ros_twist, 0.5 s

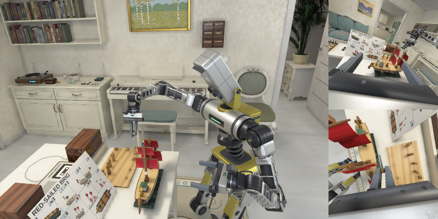R 466 -289 1061, 21 27 -94, 80 -60 0, 11. L 374 218 1102, 62 -78 -7, -77 -62 13, 110. Base. Camera 808 814 1725, -40 -81 -42, -89 46 -4

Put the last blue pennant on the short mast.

right_twist: {linear: {x: -0.096, y: 0.095, z: 0.103}, angular: {x: 0.01, y: -0.01, z: 0.01}}
right_gripper: {position: 0.000}
left_twist: {linear: {x: 0.000, y: 0.000, z: 0.000}, angular: {x: 0.00, y: 0.00, z: 0.00}}
left_gripper: {position: 0.110}
cmd_vel: {linear: {x: 0.000, y: 0.000}, angular: {z: 0.000}}
